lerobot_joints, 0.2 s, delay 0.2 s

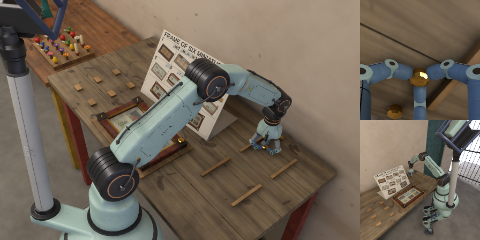R joints 42 46 75 9 52 -100, 426 -409 -1, 0 0 -100, 60 80 1, 21, tips 0 -20 132, 16 9 132, -15 9 132. Torso joints 220. Base. Camera -608 -363 1075, 70 20 -69, 29 -96 1
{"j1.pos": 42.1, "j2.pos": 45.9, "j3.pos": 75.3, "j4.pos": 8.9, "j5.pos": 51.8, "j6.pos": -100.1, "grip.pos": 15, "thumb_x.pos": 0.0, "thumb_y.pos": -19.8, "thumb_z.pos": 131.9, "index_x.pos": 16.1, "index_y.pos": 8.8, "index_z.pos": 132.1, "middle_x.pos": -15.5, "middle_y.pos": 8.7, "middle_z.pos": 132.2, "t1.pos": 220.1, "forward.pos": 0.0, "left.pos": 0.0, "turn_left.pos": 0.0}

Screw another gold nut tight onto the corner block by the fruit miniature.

{"j1.pos": 42.2, "j2.pos": 45.3, "j3.pos": 75.3, "j4.pos": 8.9, "j5.pos": 52.3, "j6.pos": -100.1, "grip.pos": 4, "thumb_x.pos": 0.0, "thumb_y.pos": -17.6, "thumb_z.pos": 130.5, "index_x.pos": 12.2, "index_y.pos": 7.2, "index_z.pos": 129.7, "middle_x.pos": -11.4, "middle_y.pos": 6.8, "middle_z.pos": 129.7, "t1.pos": 220.1, "forward.pos": -0.2, "left.pos": 0.1, "turn_left.pos": 0.0}
